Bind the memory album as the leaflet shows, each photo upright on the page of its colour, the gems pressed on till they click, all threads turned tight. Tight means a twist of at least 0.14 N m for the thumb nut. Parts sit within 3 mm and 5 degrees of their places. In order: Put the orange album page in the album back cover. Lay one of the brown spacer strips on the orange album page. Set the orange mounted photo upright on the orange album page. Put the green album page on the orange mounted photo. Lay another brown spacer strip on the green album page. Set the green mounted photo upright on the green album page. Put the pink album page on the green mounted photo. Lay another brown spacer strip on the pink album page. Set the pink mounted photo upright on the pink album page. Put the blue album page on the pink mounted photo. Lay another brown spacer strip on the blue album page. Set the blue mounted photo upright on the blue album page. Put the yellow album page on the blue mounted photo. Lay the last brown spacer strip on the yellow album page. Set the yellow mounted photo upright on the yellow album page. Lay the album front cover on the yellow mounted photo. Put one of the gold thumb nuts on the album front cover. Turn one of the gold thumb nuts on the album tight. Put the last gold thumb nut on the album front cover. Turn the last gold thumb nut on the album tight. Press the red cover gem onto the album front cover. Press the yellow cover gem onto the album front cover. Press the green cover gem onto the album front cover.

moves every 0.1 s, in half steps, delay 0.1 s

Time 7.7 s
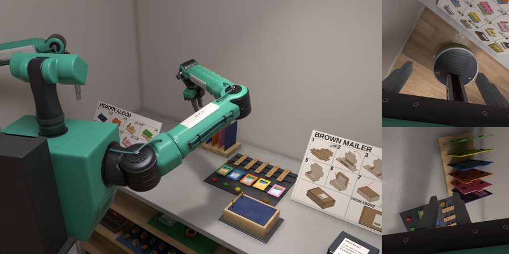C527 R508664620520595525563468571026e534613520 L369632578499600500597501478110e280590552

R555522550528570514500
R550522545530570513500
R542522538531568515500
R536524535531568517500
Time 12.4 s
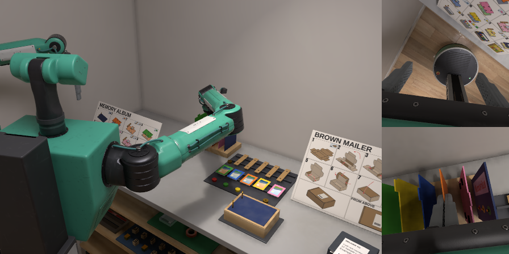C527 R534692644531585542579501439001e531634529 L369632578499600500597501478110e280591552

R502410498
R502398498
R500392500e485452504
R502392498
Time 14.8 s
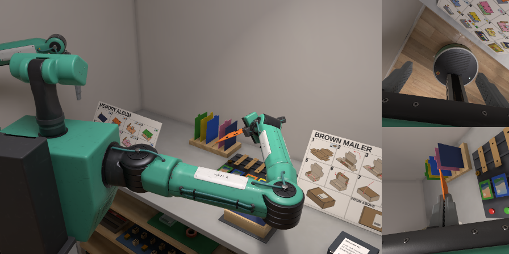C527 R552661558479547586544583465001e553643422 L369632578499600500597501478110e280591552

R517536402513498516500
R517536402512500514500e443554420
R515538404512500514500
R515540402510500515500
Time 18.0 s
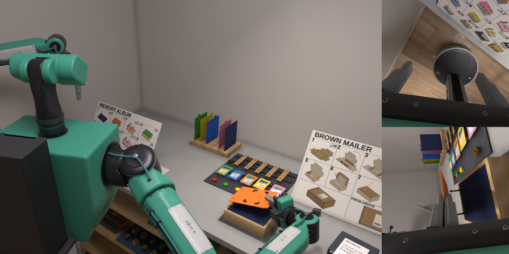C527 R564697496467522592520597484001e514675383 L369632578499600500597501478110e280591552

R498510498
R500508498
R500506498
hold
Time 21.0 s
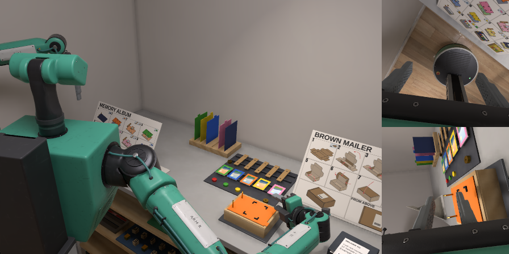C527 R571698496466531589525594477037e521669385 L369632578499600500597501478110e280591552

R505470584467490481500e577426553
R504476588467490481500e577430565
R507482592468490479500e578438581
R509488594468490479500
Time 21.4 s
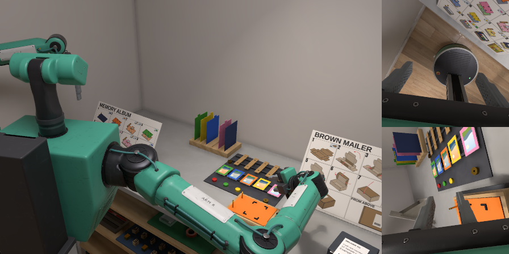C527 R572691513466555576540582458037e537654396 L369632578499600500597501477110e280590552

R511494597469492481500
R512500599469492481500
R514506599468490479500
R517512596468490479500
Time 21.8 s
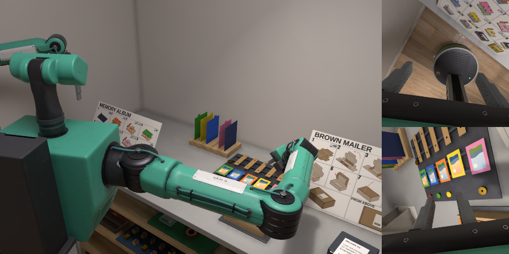C527 R575691534471576558555563445037e551643418 L369632578499600500597501478110e280591552

R519520596469490481500
R521526594469492481500
R525530591468492479500e516484651
R528534587468490479500e502482656
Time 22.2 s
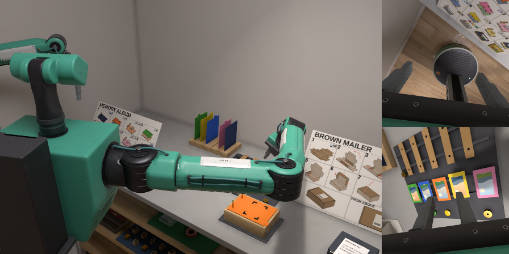C527 R579696555479591536567540437037e559639448 L369632578499600500597501478110e280591552

R531542582466490479500
R534546576468490479500
R530548562473492480500
R526546547477494483500
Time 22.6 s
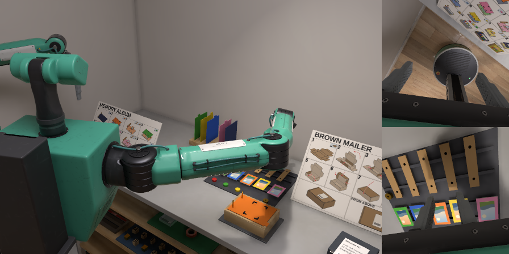C527 R585705574491599512576514436037e557637481 L369632578499600500597501478110e280590552

R518536525486496490500
R510522511493498495500
R506510497
hold
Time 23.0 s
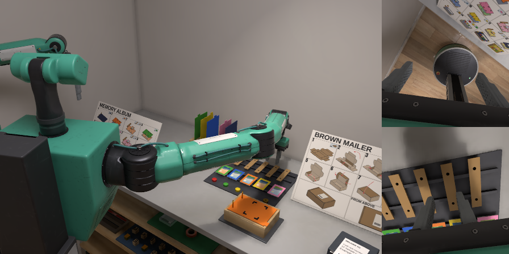C527 R589714581499600500578501438037e552640498 L369632578499600500597501477110e280590552

hold
hold
R499504496502500498497
R499514494
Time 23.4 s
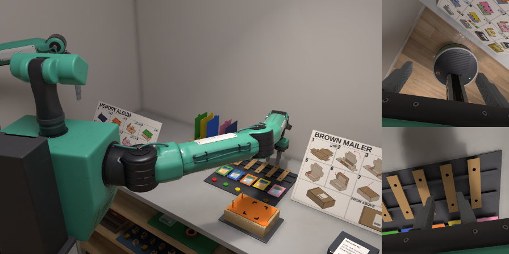C527 R590714581499600500579501438037e552640498 L369632578499600500597501478110e280590552

R500526490500498500500
R502534488
R500534490
R499528492
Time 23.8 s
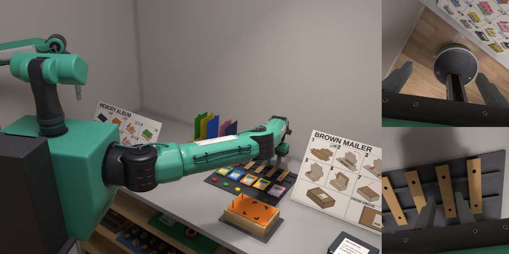C527 R590721579499600500579500439034e552642497 L369632578499600500597501478110e280590552

R497518494
R497508496
R498502498
hold
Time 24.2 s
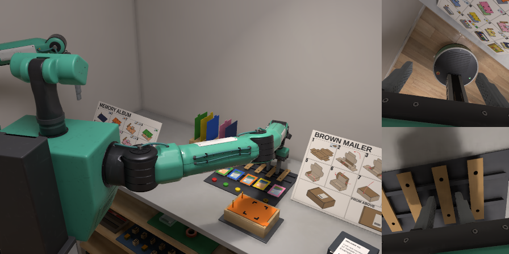C527 R590725578499600500579500439034e552644497 L369632578499600500597501478110e280590552

hold
R498496498500500500479
hold
hold
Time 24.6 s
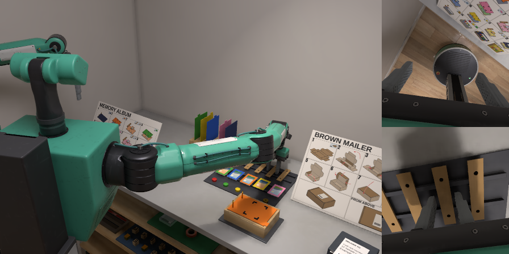C527 R590725579499600500579500439022e552644497 L369632578499600500597501478110e280590552

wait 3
R497488496500500498490
R495476493
R485460480
R474448464
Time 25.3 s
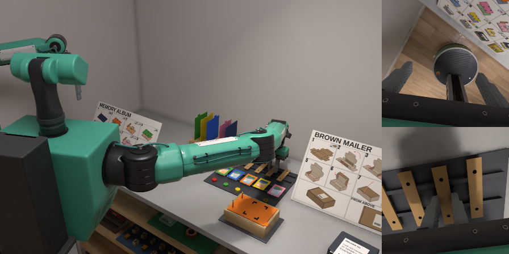C527 R590723578500600500579500439021e553643496 L369632578499600500597501478110e280590552

R462444441
R452448427e522472407 Le502500502
R446456417500500502500
R444462414
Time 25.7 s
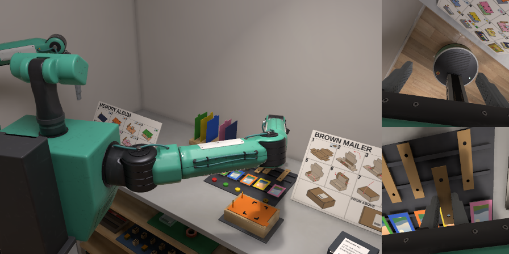C527 R583712567501600500579500439021e558637479 L369632578499600500597501478110e280590552

R444466414
R443468412
R443472412
R441476410
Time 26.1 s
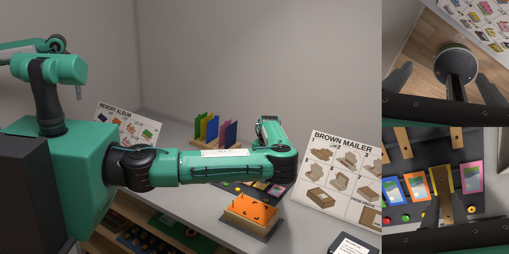C527 R572705549500600501579500439021e560637457 L369632578499600500597501478110e280590552

R441478410
R441480410498498500500
R441486410
R441490410e473524419
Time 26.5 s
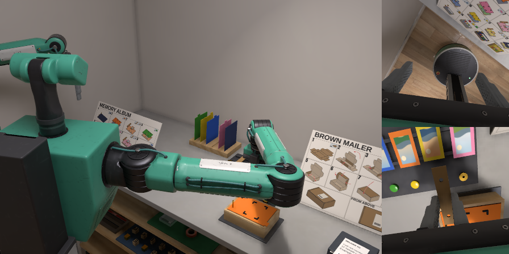C527 R560701530500600501579500439021e557640437 L369632578499600500597501478110e280590552

R443496412
R447502419
R455510436
R469516456
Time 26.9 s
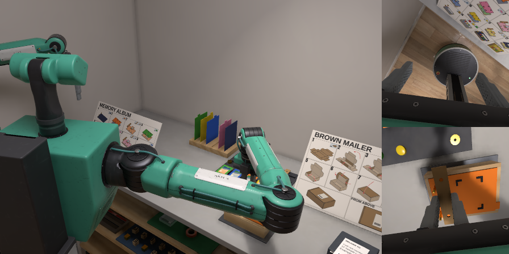C527 R548700512500600500580500440021e551645419 L369632578499600500597501478110e280590552

R484516478
R494512491
R498504498
hold
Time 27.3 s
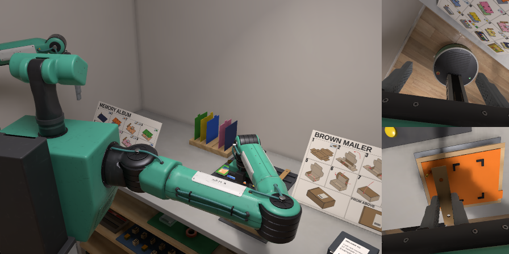C527 R544703506500600500580500440021e549646413 L369632578499600500597501478110e280590552

hold
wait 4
R496498501
R493500505
R487500510
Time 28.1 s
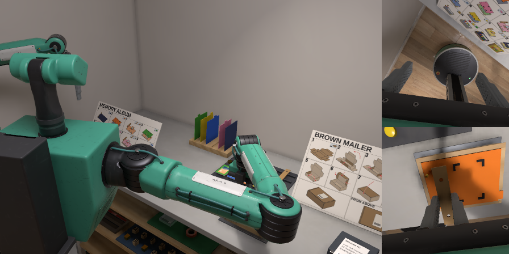C527 R544703506500600500580500440021e549646413 L369632578499600500597501478110e280590552

R484502515
R484502517
R484502515498500502500
R489504510
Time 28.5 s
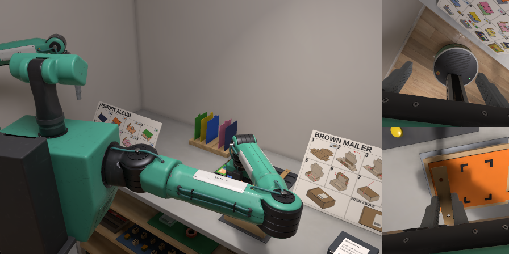C527 R542704509500600500580500440021e551645417 L369632578499600500597501478110e280590552

R493506505
R496506501
R498506500
R498506500
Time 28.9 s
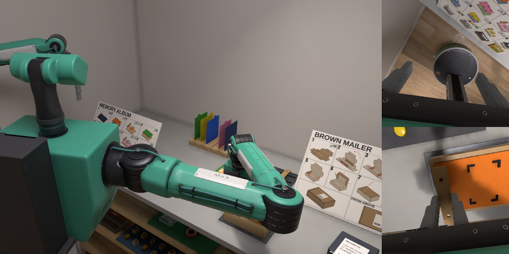C527 R540706511499600499580500439021e552644419 L369632578499600500597501478110e280590552

R498506498
hold
R498500498
R498500498
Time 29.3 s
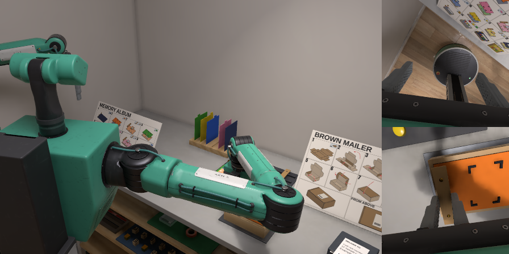C527 R540707511499600499580500440021e552644419 L369632578499600500597501478110e280590552

hold
hold
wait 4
R500498498500502498500
R500500498
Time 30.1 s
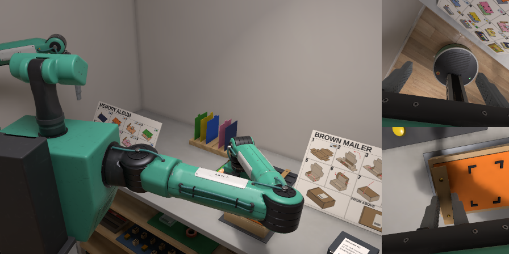C527 R540707511499600499580500439021e552644420 L369632578499600500597501478110e280590552

R498502498e501506506
R498504500
R498504500
R498504498
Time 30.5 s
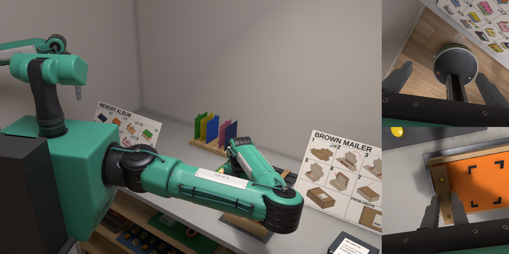C527 R540708511499600499579500439021e552645420 L369632578499600500597501478110e280591552

R498502498
R498502498
hold
hold
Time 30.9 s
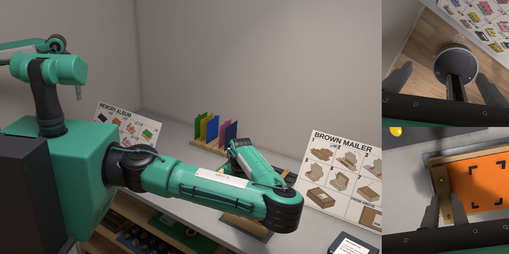C527 R540709511499600499579500439021e552644420 L369632578499600500597501478110e280590552

hold
R498502498
R500506498
R500512498
R498516498
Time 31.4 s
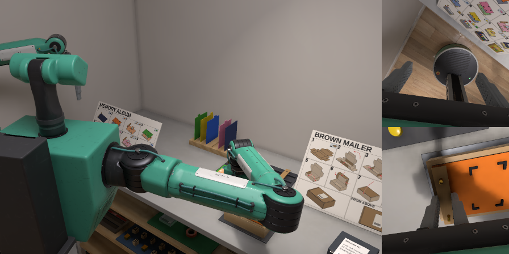C527 R540711511499600499579500439021e552644420 L369632578499600500597501478110e280590552

R498516500
R498510500500500500510
R498504498
hold
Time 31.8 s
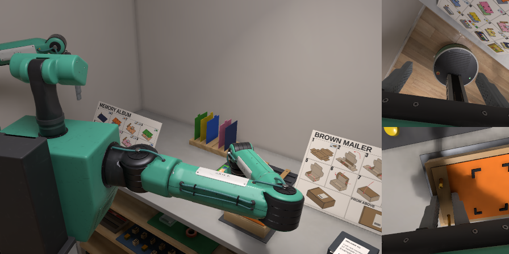C527 R540714511499600498579500439030e552644421 L369632578499600500597501478110e280590552

hold
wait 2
R498488498
R498476498500498500540
R501458504500494500540
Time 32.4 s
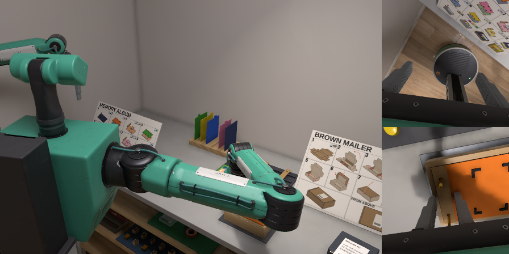C527 R540713511499600499579500439031e552644421 L369632578499600500597501478110e280590552

R506446513500488500540
R515446532500470498533
R523454553500450500500
R530464572500436500500
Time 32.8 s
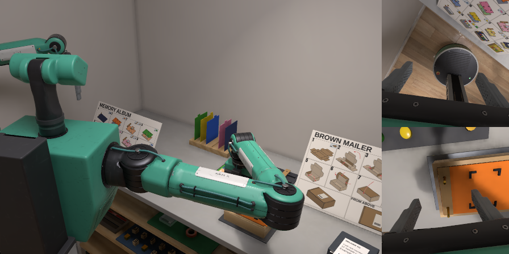C527 R542704514500600499586499448092e553643423 L369632578499600500597501478110e280590552

R534476584500430500500
R534492588502428500500
R532502588502428500500
R532514586502426498500e510482590
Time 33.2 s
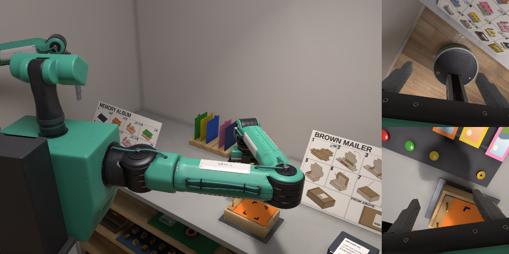C527 R549699532499600499600501496092e558640440 L369632578499600500597501478110e280590552

R532526584502426498500e508482588
R531536582502426500500e504488587
R528546576502428500500e500494587
R524552565502436500500
